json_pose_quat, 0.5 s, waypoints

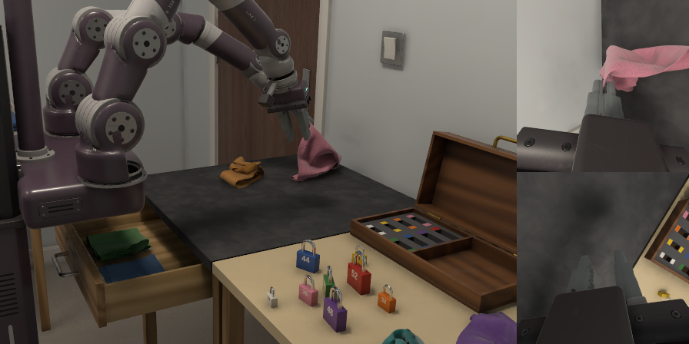R 511 -141 1019, 35 0 -94, 64 -73 23, 29. L 691 99 982, 66 -23 -71, -69 19 -70, 3. Base. Camera -203 -1276 1363, 45 84 -31, 88 -47 2
{"right": {"position": [0.511, -0.141, 1.019], "rotation": [0.062, 0.916, 0.359, 0.165], "gripper": 0.029}, "left": {"position": [0.691, 0.099, 0.982], "rotation": [0.212, -0.554, 0.741, -0.315], "gripper": 0.003}, "base": [0.000, 0.000, 0.000]}

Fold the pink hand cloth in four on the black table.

{"left": {"position": [0.669, 0.078, 1.020], "rotation": [0.212, -0.584, 0.727, -0.293], "gripper": 0.005}}
